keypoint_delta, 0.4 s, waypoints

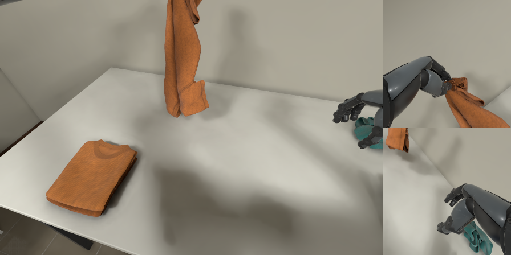R 376 312 305, -1 100 8, -11 -8 99, 59, tips 16 9 124, 27 85 125, 6 85 125, -16 85 121. L -25 46 541, 31 80 52, -37 60 -71, 0, tips 17 -44 121, 24 -58 125, 6 -57 124, -13 -50 121. Base. Head 5 45. Camera 1315, 0 71 71, 100 0 0

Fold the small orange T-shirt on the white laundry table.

R500500500t500500500i500500500m500500500r500500500 L527445474513492507513490505t505474486i498521491m500509496r500500500 B500500500 E500500
